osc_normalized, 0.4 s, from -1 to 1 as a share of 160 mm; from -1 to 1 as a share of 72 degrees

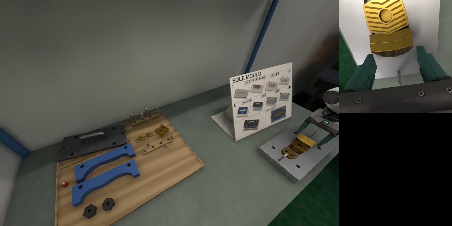R 460 -580 59, 0 0 -100, 99 -11 0, 72. Base. Head -35 42. Camera 511 147 539, 61 -42 -67, -57 -82 0

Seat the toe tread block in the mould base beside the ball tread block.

[-0.003, 0.005, 0.003, 0.039, -0.003, 0.000, -0.53, 0.000, 0.000, 0.000, 0.000, 0.000]
